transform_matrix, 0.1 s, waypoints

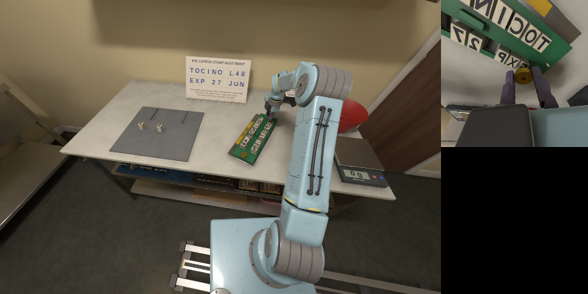R 658 -107 899, 0 0 -100, 98 17 0, 27. Base. Camera 16 182 1450, 63 -2 -78, -4 -100 0
matrix: -0.175 0.985 0.003 0.658 0.985 0.175 0.001 -0.107 0.000 0.003 -1.000 0.899; gripper: 0.027
base: 0.000 0.000 0.000

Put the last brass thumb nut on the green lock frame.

matrix: -0.308 0.951 0.005 0.686 0.951 0.308 0.001 -0.118 -0.001 0.005 -1.000 0.900; gripper: 0.000
base: 0.000 0.001 0.000
